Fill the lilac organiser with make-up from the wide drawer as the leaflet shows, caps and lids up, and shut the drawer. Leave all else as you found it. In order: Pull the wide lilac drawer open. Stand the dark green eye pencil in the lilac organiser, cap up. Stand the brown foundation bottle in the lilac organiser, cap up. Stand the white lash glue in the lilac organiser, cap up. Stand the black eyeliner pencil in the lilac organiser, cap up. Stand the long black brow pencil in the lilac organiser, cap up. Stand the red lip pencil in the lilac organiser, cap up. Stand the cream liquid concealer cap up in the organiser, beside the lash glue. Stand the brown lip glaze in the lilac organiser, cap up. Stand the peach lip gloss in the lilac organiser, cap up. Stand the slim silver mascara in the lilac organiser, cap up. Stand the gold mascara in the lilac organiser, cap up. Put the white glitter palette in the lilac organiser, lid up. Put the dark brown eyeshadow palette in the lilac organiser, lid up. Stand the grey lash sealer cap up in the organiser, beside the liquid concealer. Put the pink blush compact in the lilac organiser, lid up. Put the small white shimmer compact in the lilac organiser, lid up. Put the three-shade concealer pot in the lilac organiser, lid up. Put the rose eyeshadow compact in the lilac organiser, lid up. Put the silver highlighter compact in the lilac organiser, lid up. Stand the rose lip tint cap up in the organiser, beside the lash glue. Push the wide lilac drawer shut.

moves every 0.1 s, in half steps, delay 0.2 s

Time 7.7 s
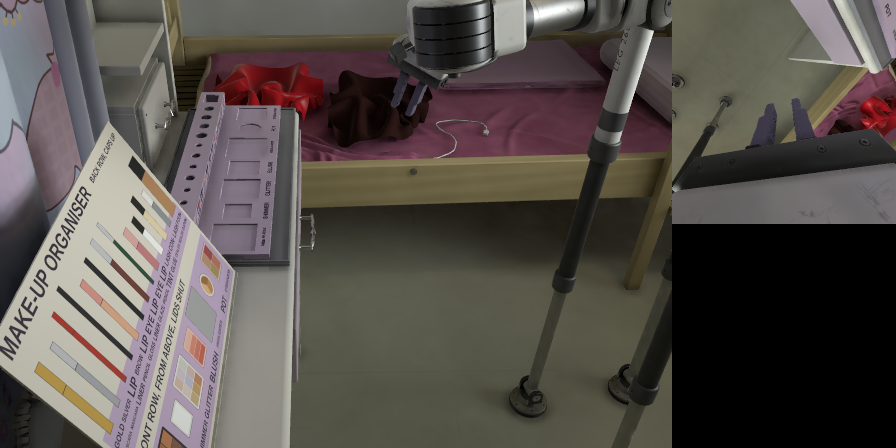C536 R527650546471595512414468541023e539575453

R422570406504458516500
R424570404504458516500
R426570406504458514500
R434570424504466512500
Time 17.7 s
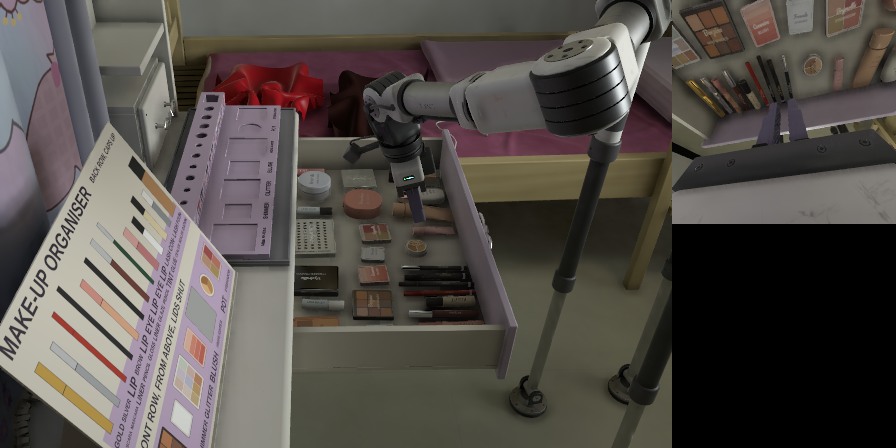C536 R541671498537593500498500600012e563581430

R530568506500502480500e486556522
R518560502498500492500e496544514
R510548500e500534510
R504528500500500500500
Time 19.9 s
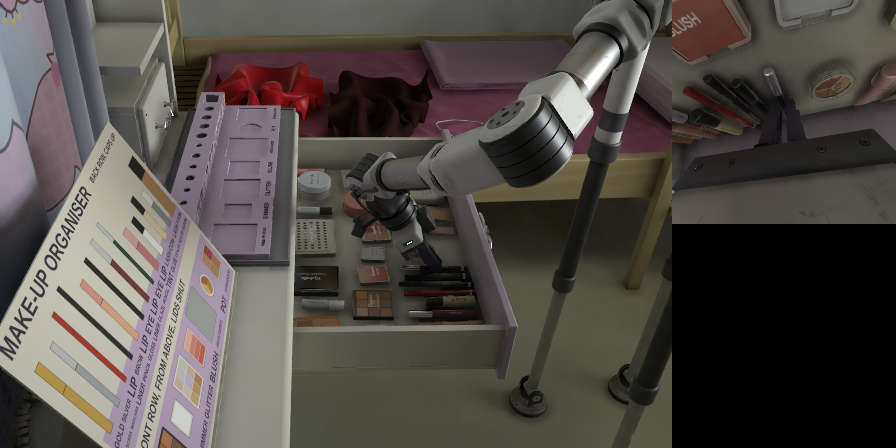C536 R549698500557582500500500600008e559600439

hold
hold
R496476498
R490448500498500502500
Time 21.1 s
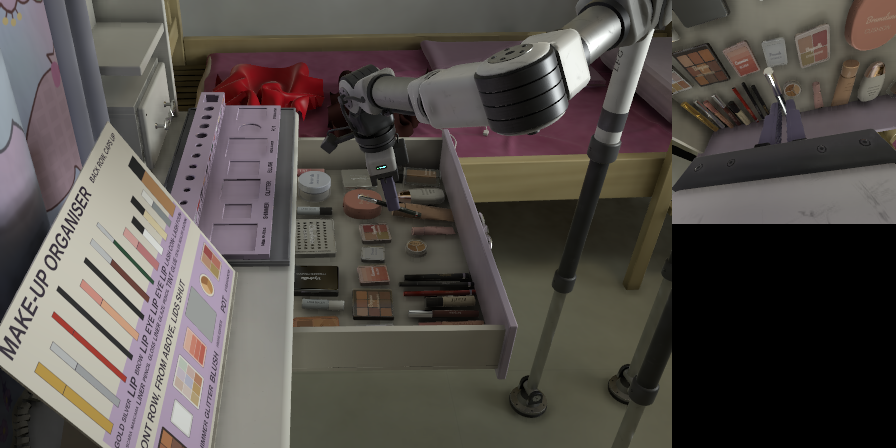C536 R523667513517598500499501600009e552579438

R386430550500500554500e470468528
R380436548500500556500e472480528
R374442544500500558500
R368448542498498558500
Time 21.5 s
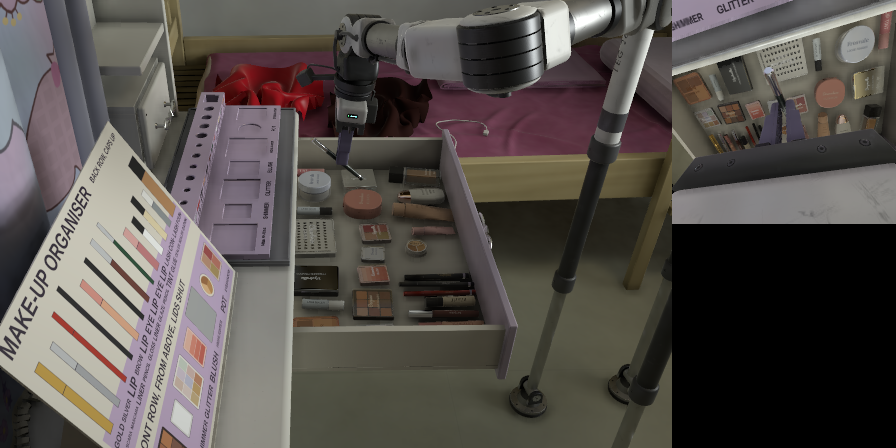C536 R498652524477597499499500600008e546572444

R366454540498498560500
R364458538498500560500e466516544
R368462534498500558500
R376466532498500554500
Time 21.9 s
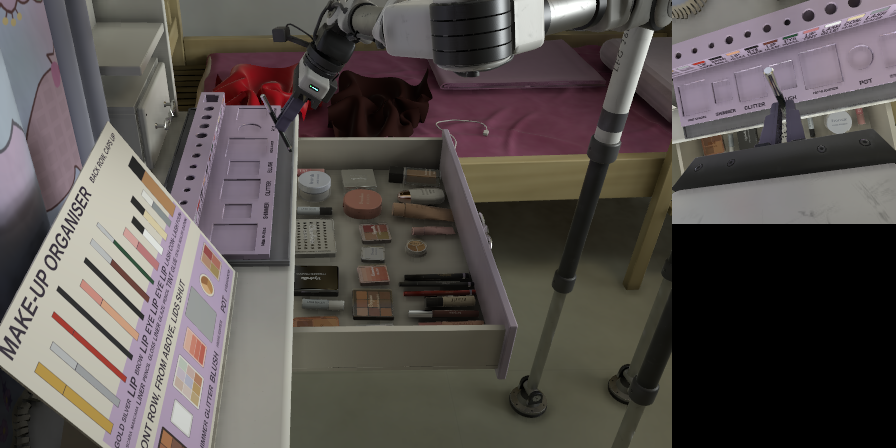C536 R469641533438579498498500600008e538571454

R398484522498500538500
R418502510500500522500
R432514500500500510500
R446520494
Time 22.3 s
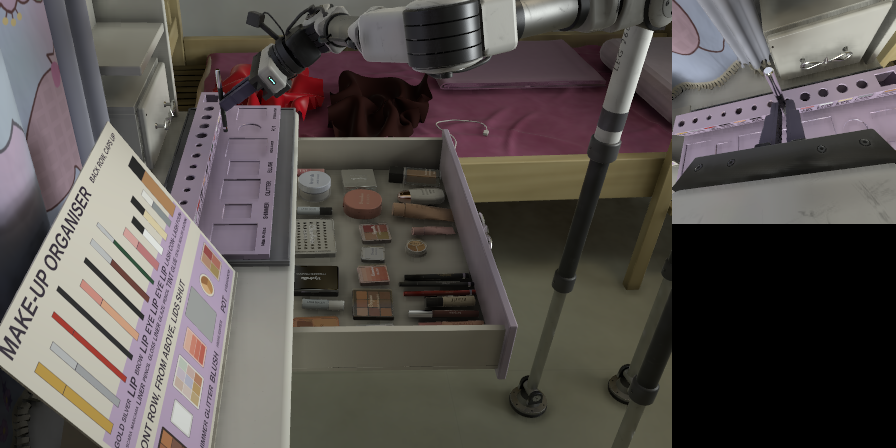C536 R446636539419558498497500600008e533576463

R470516494
hold
R500502498
hold
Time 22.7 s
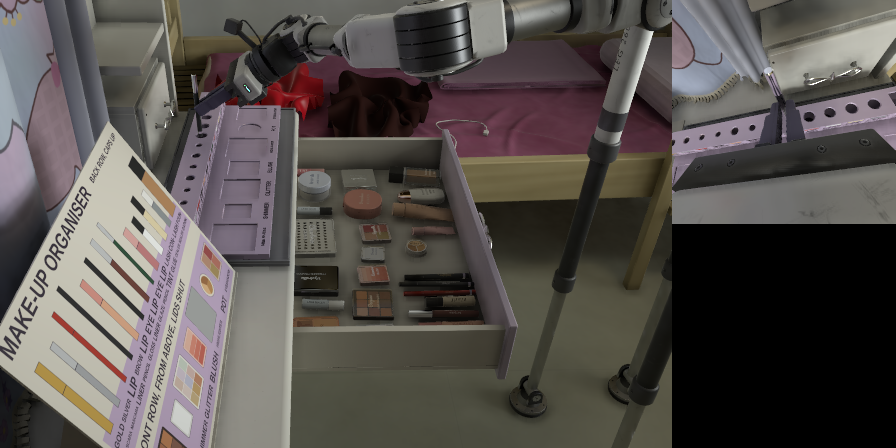C536 R439638538418557498497500600008e531578466

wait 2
R496512496
R494524496502500500500
R494526498
R498524500
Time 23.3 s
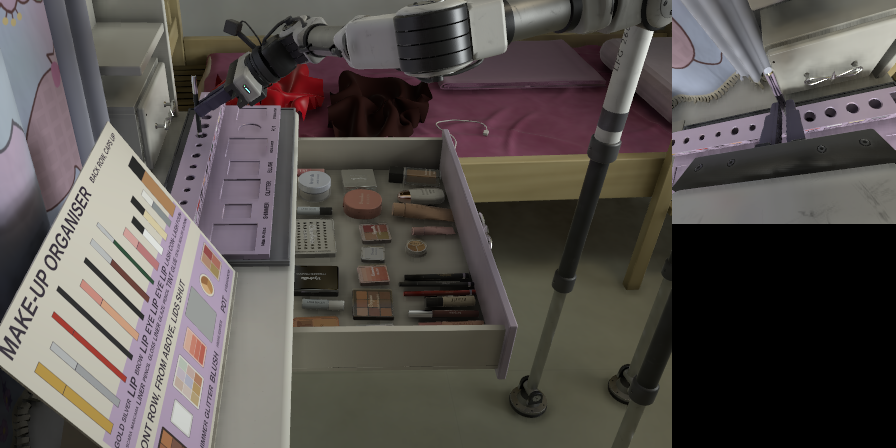C536 R438641538418557498497499600008e531579466

R500528500
R500534498
R500538500
R502536502
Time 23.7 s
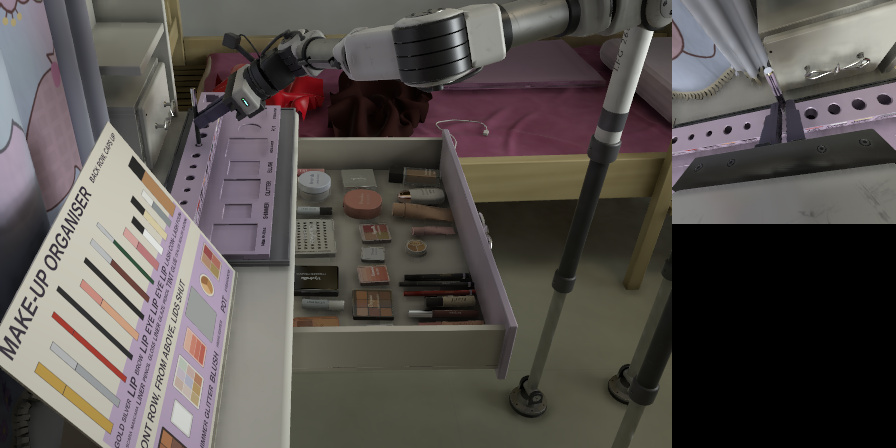C536 R437646538418557498497499600008e531583467

R502522500
hold
R500506500
hold
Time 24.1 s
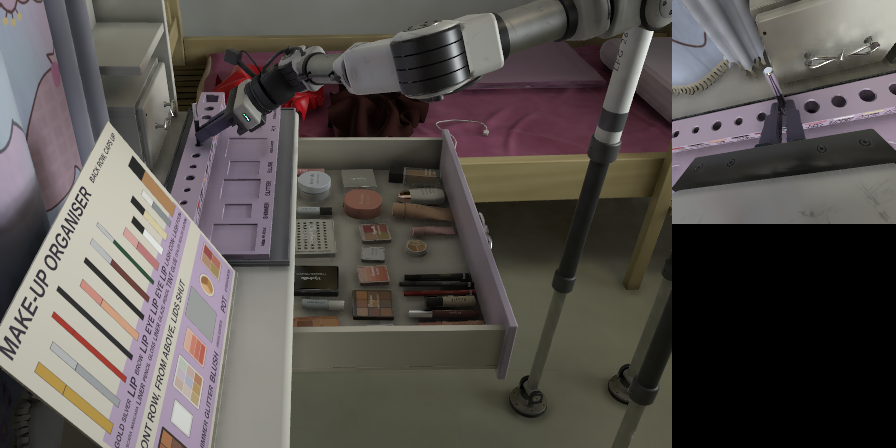C536 R438651538418557498497499600008e531586468

R500506500500498498532
hold
hold
hold
hold
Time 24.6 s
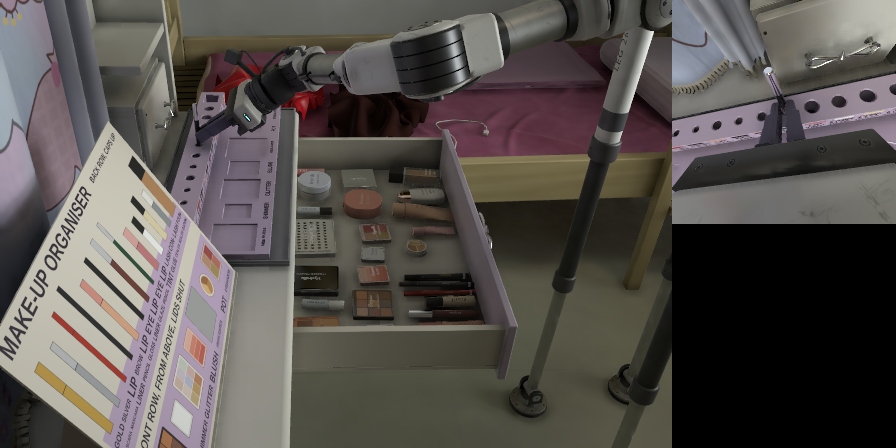C536 R437651538418557498497499600008e531586468

hold
hold
hold
hold
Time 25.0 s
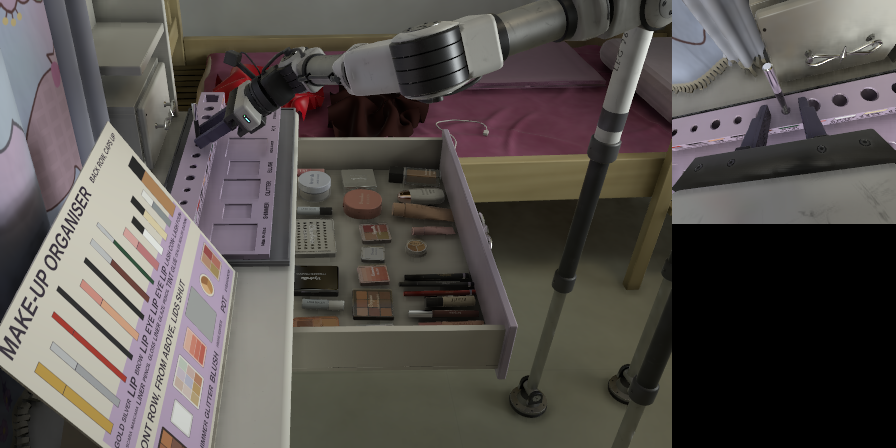C536 R437652538418557498496499600040e531586468

hold
R504496500
R520482500
R542468502
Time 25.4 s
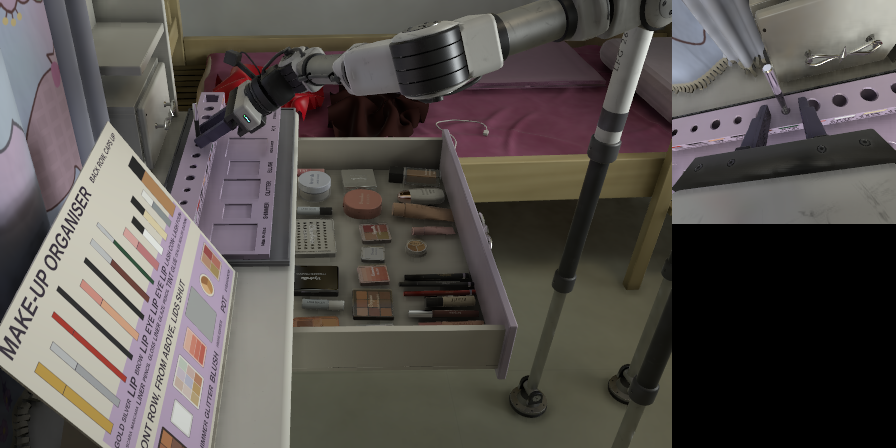C536 R438652538418557498496499600040e531586468

R566466510500502494500e510480474
R584476522500502486500e508482480
R606500538500502472500
R622522552500504462500
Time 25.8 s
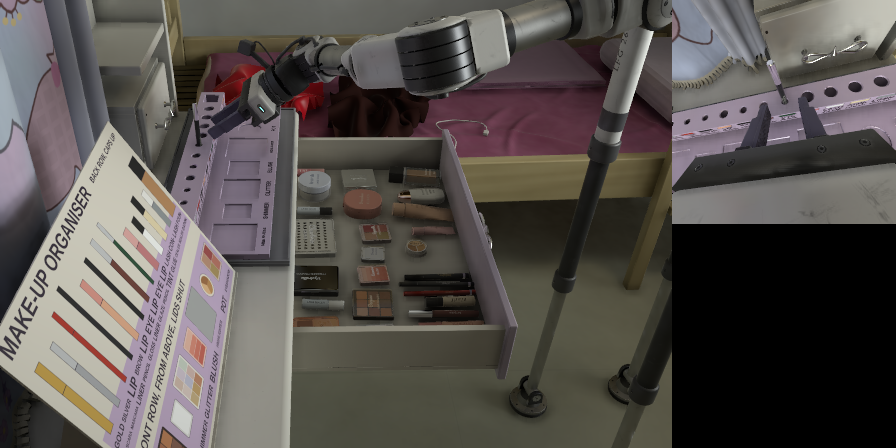C536 R449646539420560499497499600040e533582463

R630532558500504458500
R632534558500504456500
R634538558498506454500e488518528
R634542558498506452500
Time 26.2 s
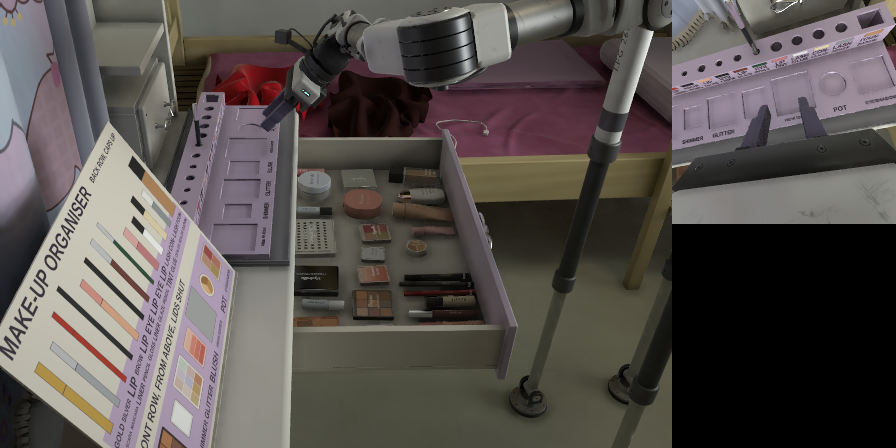C536 R475650550439579501500499600040e531580466

R632546556498506448500
R632550554496506444500
R632554552496506442500e490548552
R630558550496506438500e496564554
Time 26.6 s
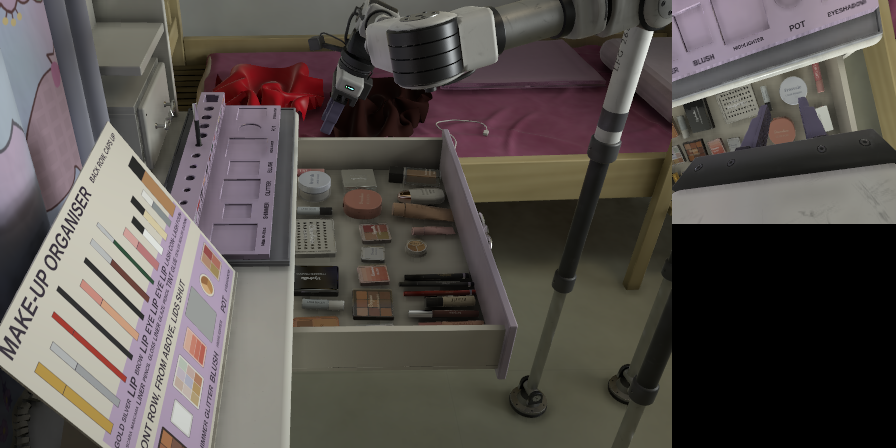C536 R504659562470596501505500600040e529586474

R630558550494506436500e500568558
R626558546494506440500e506572560
R600564536496506454500
R570570524498504468500
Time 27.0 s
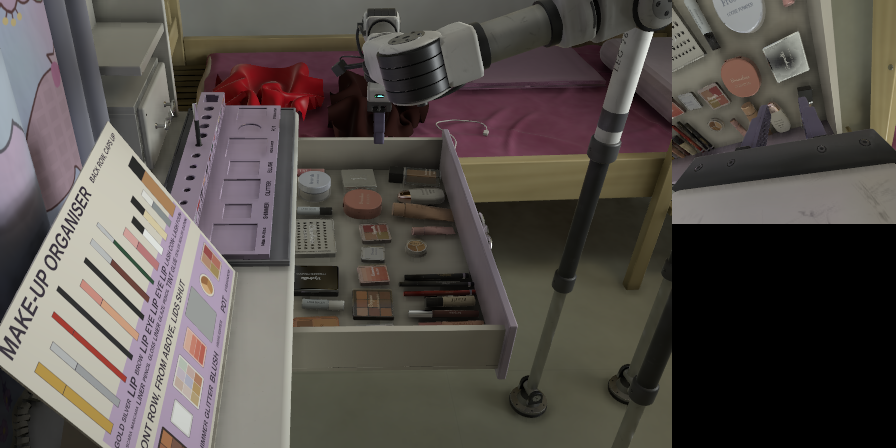C536 R531671573515599498509501600040e528600487

R542566512500502484500
R520556502
R506534500
R500512500
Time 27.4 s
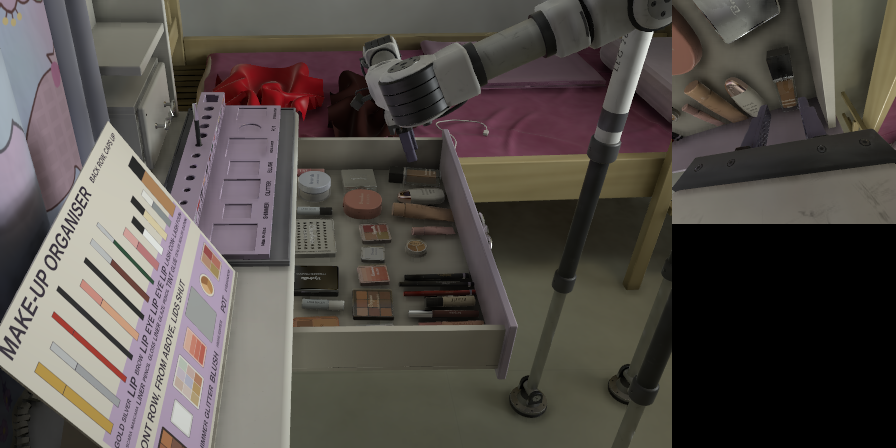C536 R545685577534594496512500599040e531610492

hold
hold
R498512504
R496524508
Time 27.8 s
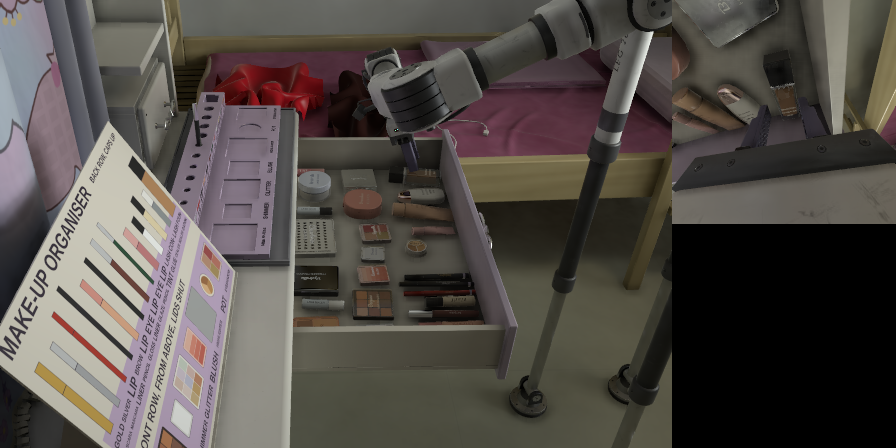C536 R545688577534594496512500599040e532611492

R496528506500502500500
R498524502
R500524500
R500522500
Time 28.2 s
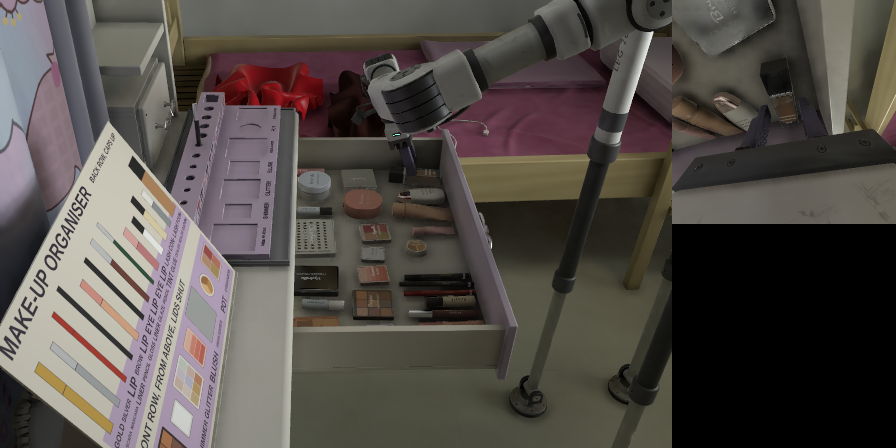C536 R544694578534594496513500599040e532613495

R500514500
hold
hold
hold
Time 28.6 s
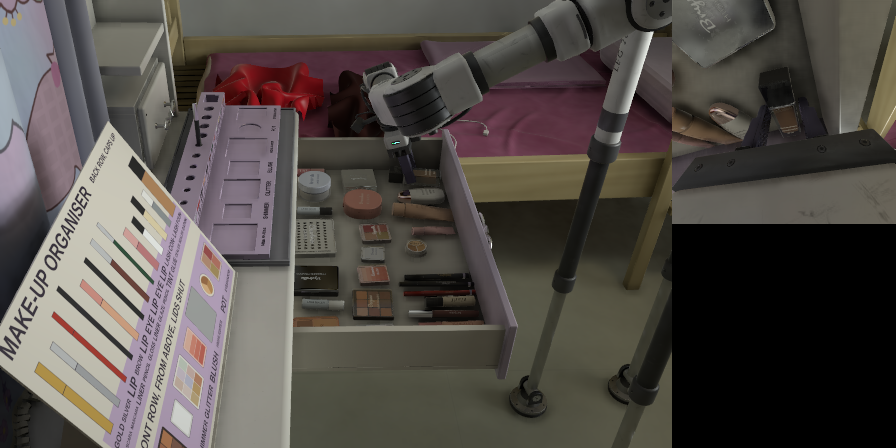C536 R544697578534594496513500599040e533614495

R500500500500500500496
hold
R500500500500500500496
hold
R500500500500500500496
R500500500500500500496
hold
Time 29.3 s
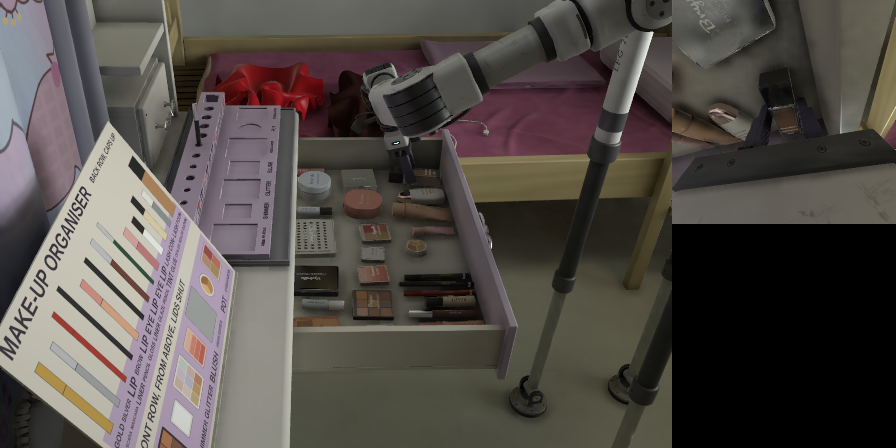C536 R544697578534594496513500599036e533614495

R500500500500500500496
hold
R500500500500500500496
hold
R500500500498500500505
hold
R500500500500500500500
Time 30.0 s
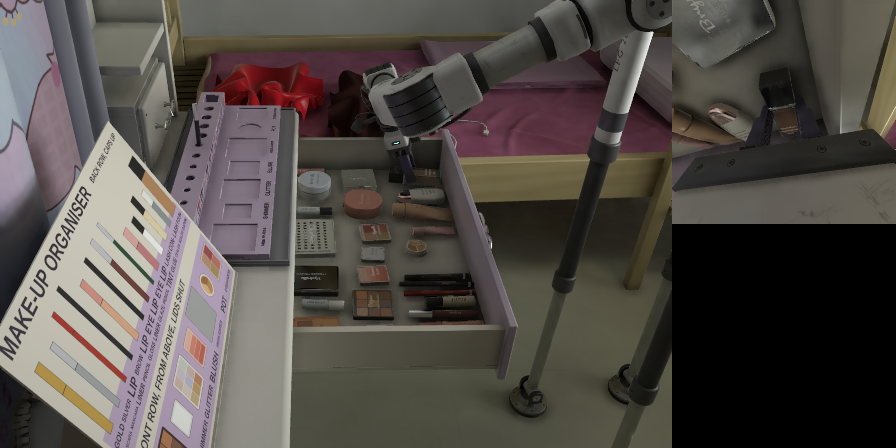C536 R544697578534594496513500599033e533614495

hold
R498484500
R494458500
R478432502500498508500e488470488
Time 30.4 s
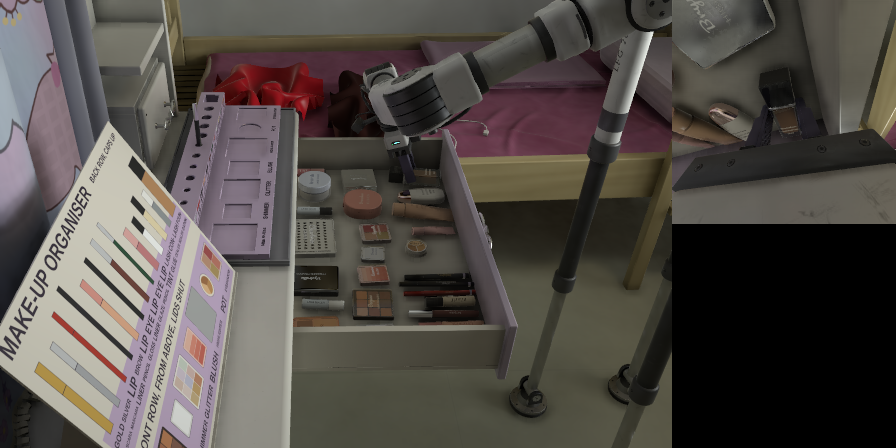C536 R544697578534594495513500599033e532613495

R456416508502498518500
R426410512504498532500
R398408516504496548500
R384406520506494556500
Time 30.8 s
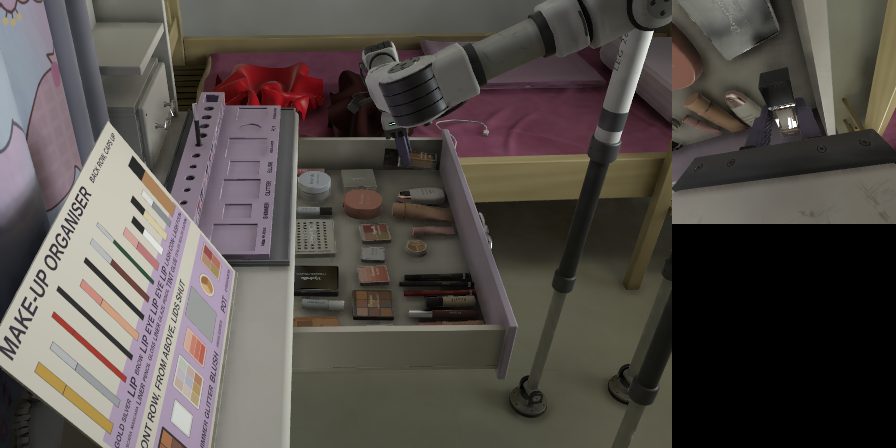C536 R537681579525597497512500599033e528603493

R380406522506494560500e480426506
R376408520504494562500e484432512
R372414518504494562500e488440514
R368424516504494562500
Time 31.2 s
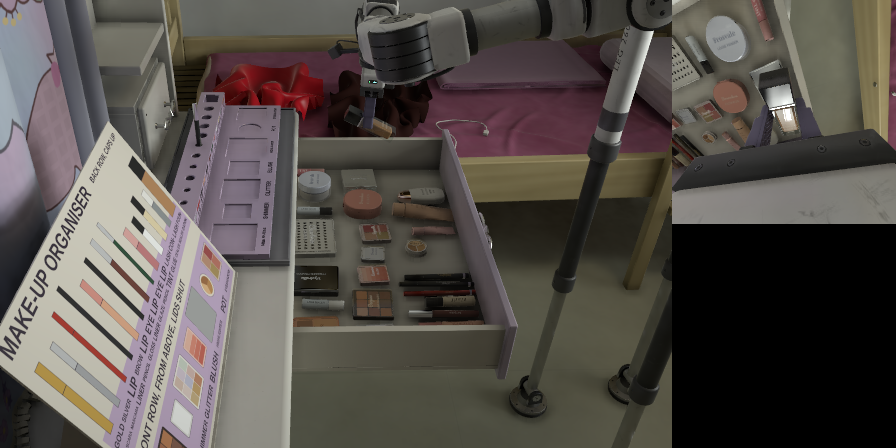C536 R513661583482598501507501600033e524587494

R364432514502496562500
R360440512502496564500
R356446510502494564500
R358452508500494564500
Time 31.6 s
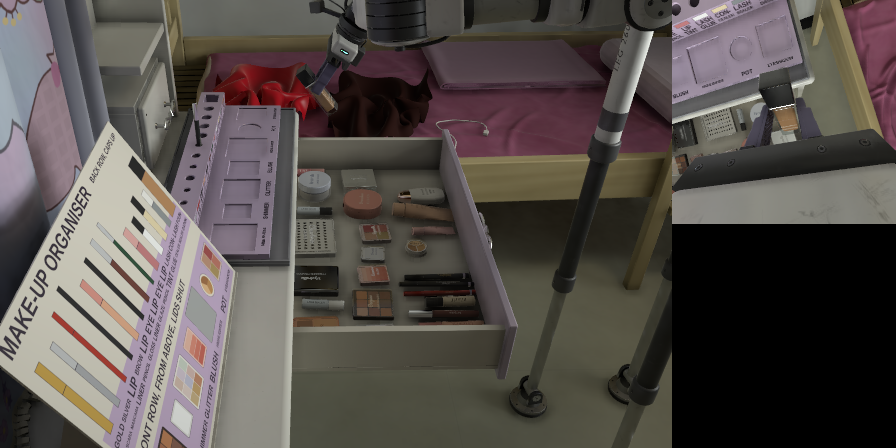C536 R484645587440580501503501600033e522576499

R362454508500494562500e500484554
R378466506500496552500e500472560
R400484502500498534500e502482552
R420502498500500518500
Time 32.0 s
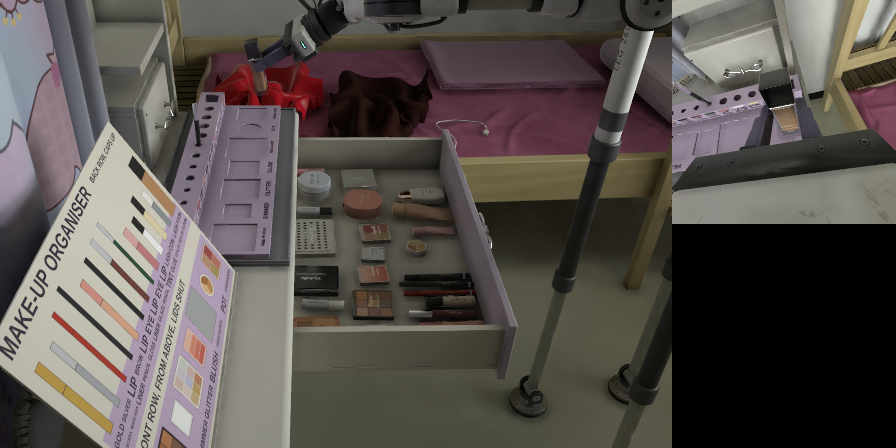C536 R453635589411546498498499600033e522572510

R432514496
R454518496
R480512498498500500500
hold
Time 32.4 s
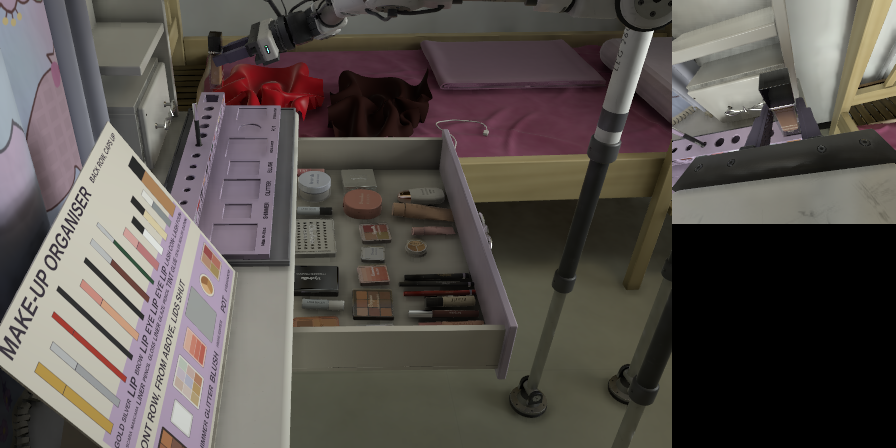C536 R437635589406535498497499600033e522575516

hold
hold
hold
R500512498
R500524498502498500500
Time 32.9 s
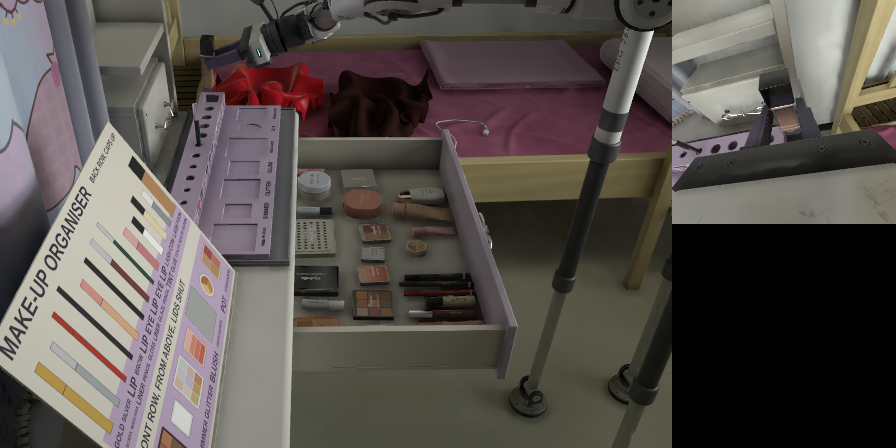C536 R435636589406535498497499600033e522575516

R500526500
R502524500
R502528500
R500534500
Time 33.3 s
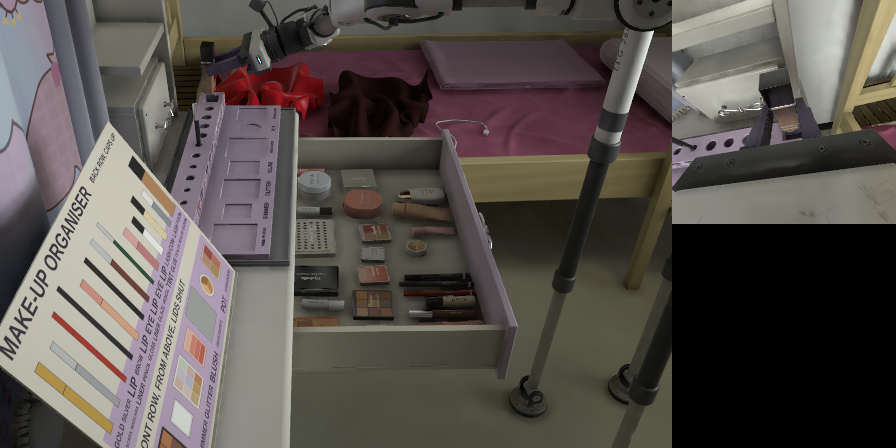C536 R435641589406535497496499600033e523579518

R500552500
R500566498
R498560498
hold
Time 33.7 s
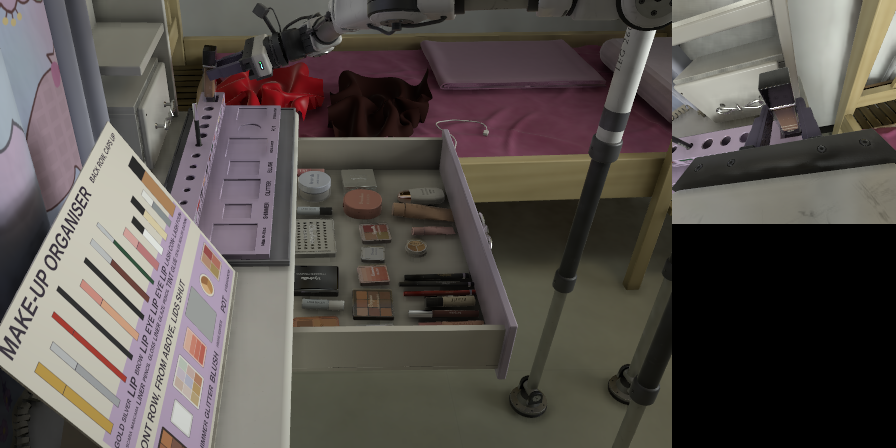C536 R436643589405532497497498600033e523582519

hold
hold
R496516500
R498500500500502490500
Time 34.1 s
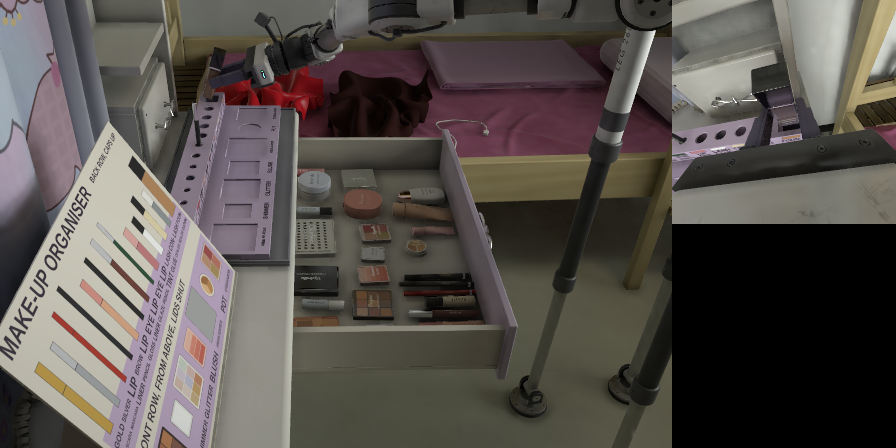C536 R436646589405532496496499600033e523583520

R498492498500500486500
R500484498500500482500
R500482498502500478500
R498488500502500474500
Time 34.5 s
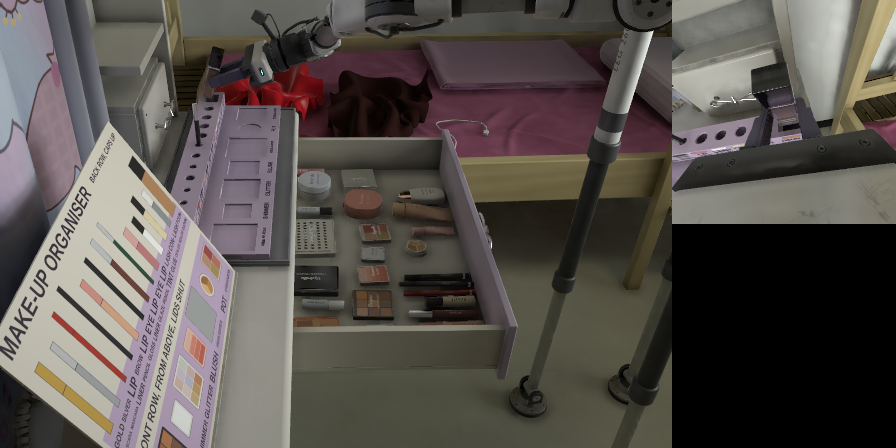C536 R436645589408539497496499600033e523579518

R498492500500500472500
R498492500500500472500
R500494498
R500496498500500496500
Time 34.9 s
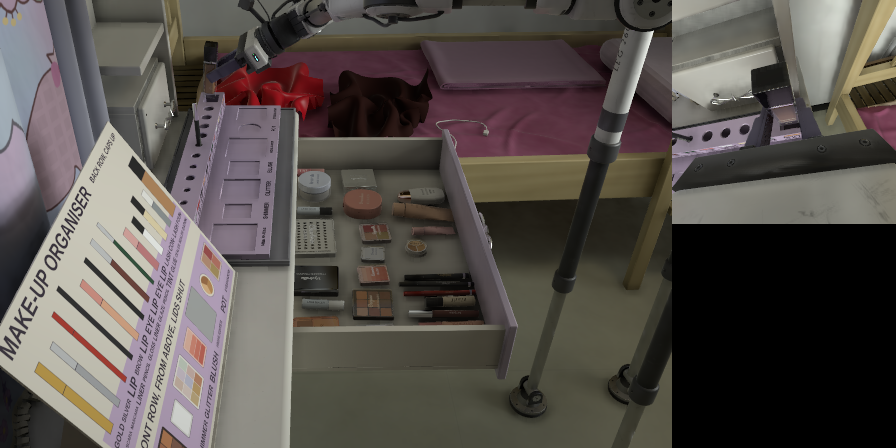C536 R436643589417556497496499600033e522575516

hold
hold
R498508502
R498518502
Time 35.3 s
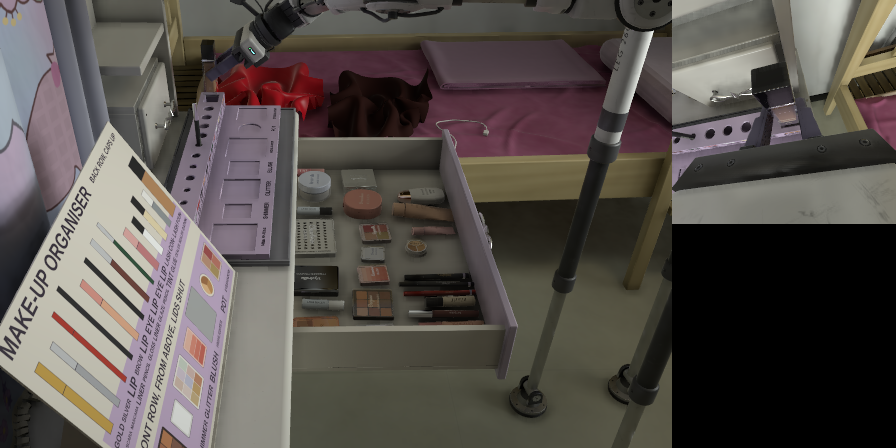C536 R436642589420560498496499600033e522574516

R500520502
R500520502
R500526502
R502534500
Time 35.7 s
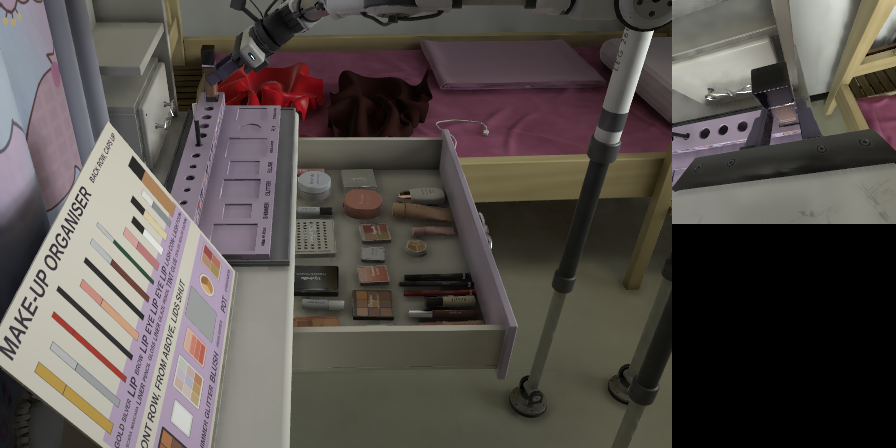C536 R436646589420560497496499600033e522577517

R502534500
R502532500
R500518500
hold
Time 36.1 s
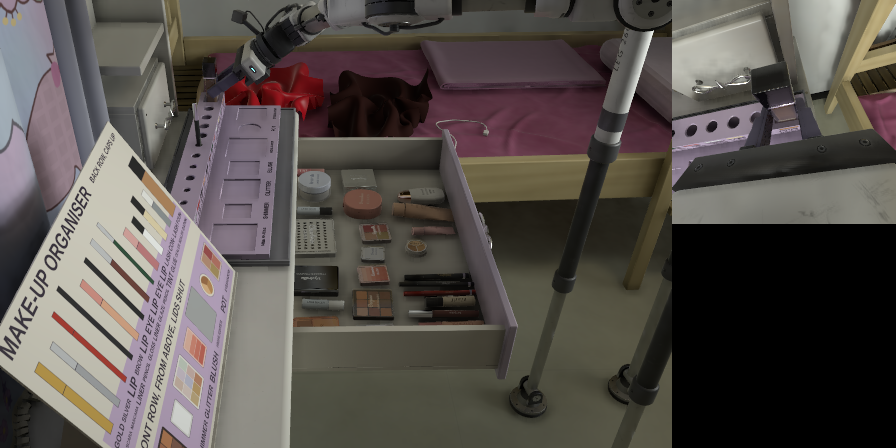C536 R436653589420560497496499600033e523581519

R502504500500500498500
hold
R502504500500500498510
R502504500500500498505
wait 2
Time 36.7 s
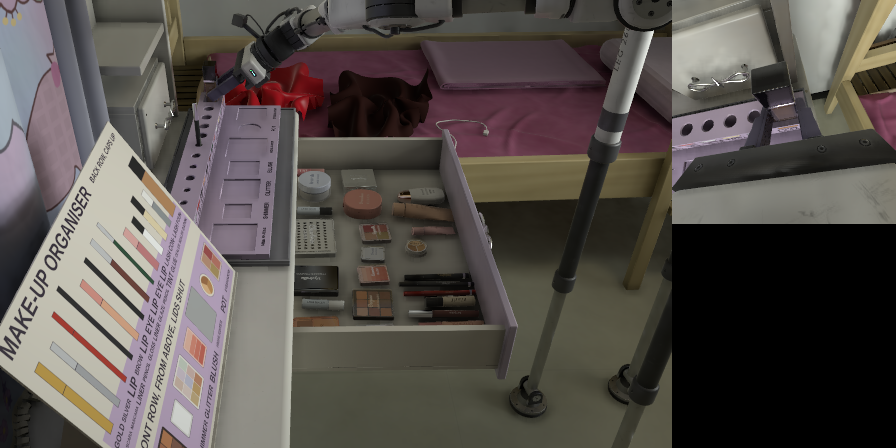C536 R436654589420560498496499600033e523582519

hold
hold
hold
hold
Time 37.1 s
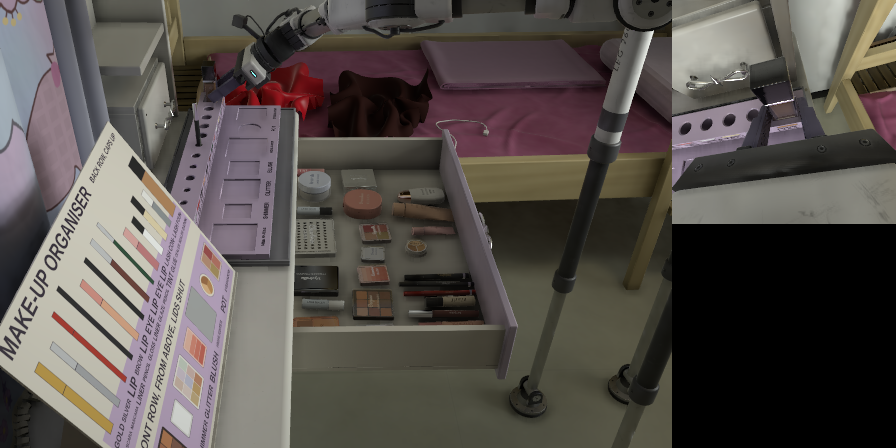C536 R436654589420560498496499600038e523582519

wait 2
R502496500
R520480500
R542464500502498500500
R556462492506490496500
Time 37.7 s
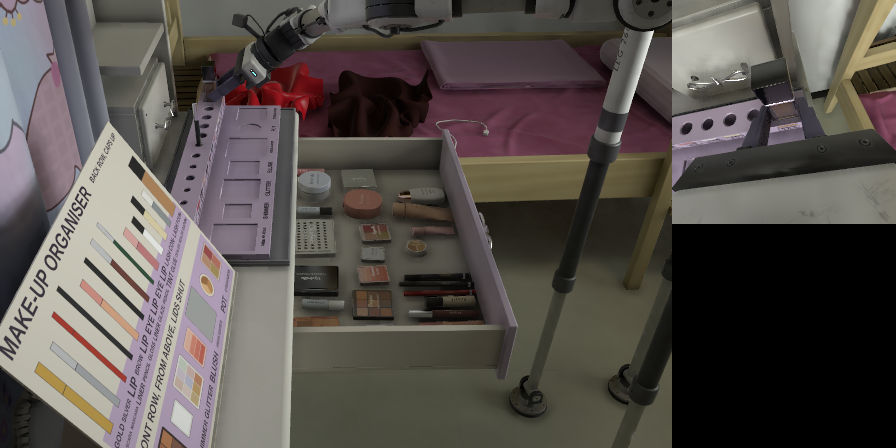C536 R438653589420560498496499600038e523580518

R562472484512480492500
R562490472520464488500
R562506462526450484500
R564514458530446482500
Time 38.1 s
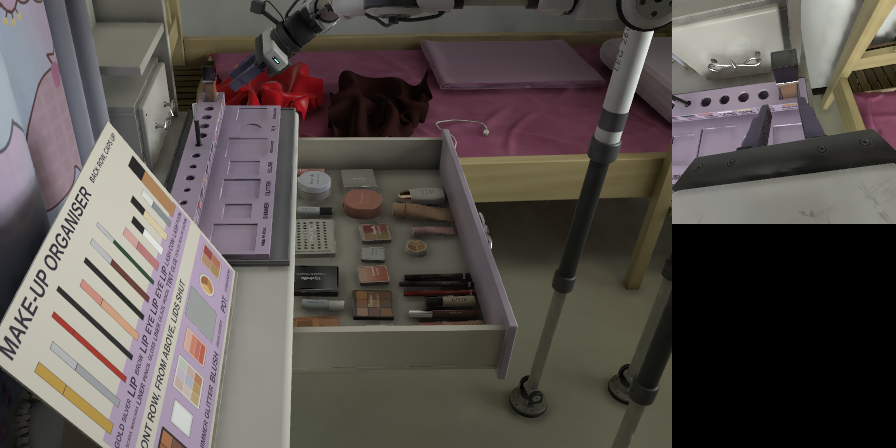C536 R451647585424565492481491598038e522575511

R564514458530446482500
R566514458530444480500
R566514460530444480500e504534460
R566514460530444482500e506538456
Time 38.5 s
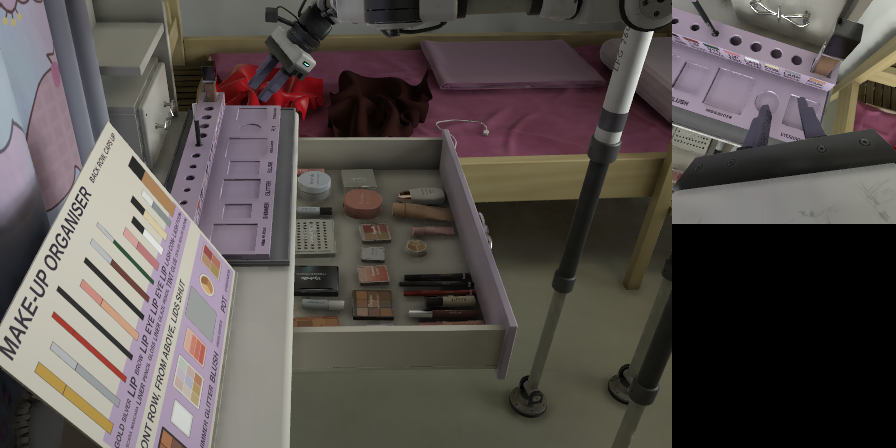C536 R464649577440577480443476578038e522579505

R566514462530446482500
R566514464530446480500
R566514464530444480500
R566512464528444480500
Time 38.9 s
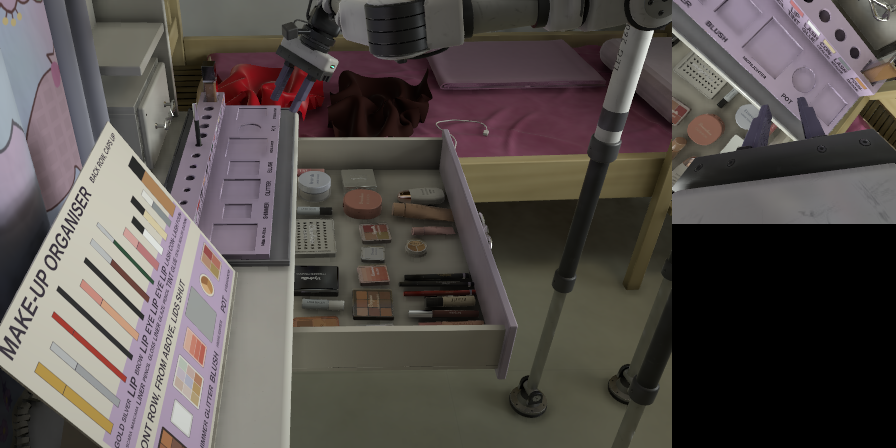C536 R479652568460589479414472543038e524586494

R566512466530446480500
R566512468530446482500
R564512468530446482500
R558512470528446484500
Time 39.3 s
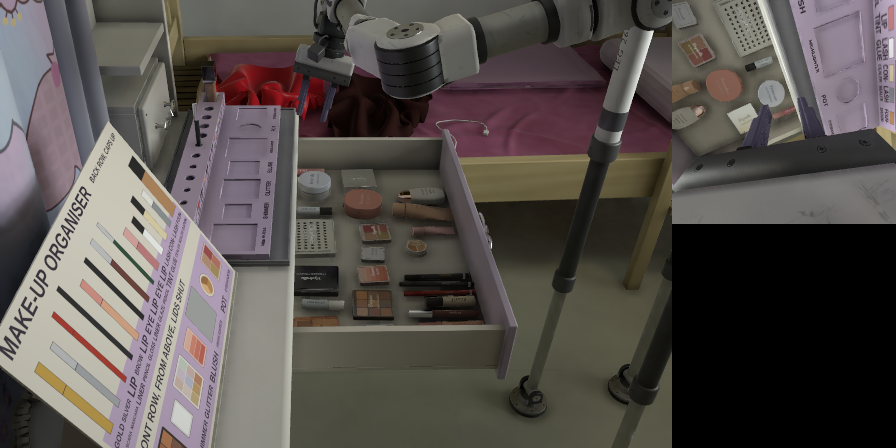C536 R493654561480597488402480499038e529596481

R552516472528448488500e548562440
R542522476526448496500e554564444
R530526478524446504500e558562448
R516532480522446512500e560558456
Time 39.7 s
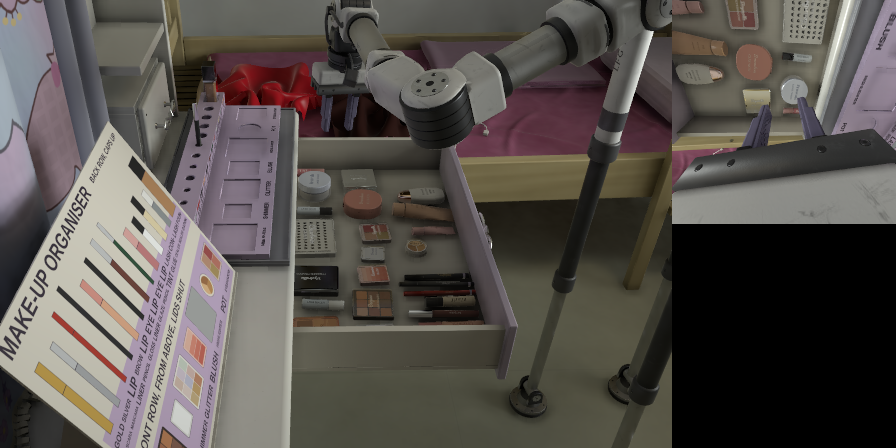C536 R504658554490599504410492457038e539609467

R508536480520446518500
R500540482518446522500
R496542482518446524500
R496542482516444526500
